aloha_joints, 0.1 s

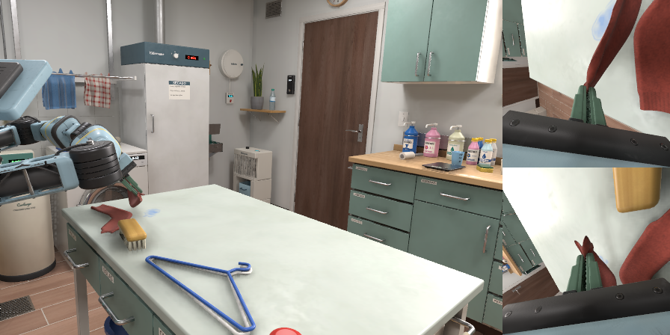R joints 134 30 -92 110 -117 90 0, 582 -117 978, 61 -11 -78, -77 14 -62, 3. L joints 135 33 -95 103 67 -72 -25, 627 108 980, 62 -10 -78, -77 15 -62, 3. Torso joints 338. Base. Camera 113 -1232 1300, 64 74 -20, 76 -65 3
[2.362, 0.572, -1.654, 1.797, 1.165, -1.258, -0.440, 0.03, 2.346, 0.518, -1.611, 1.921, -2.043, 1.578, 0.007, 0.03, 0.338, 0.000, 0.000, 0.000]

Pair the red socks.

[2.335, 0.596, -1.672, 1.871, 1.033, -1.225, -0.356, 0.02, 2.334, 0.525, -1.645, 1.980, -2.142, 1.580, 0.067, 0.03, 0.338, 0.000, 0.000, 0.000]
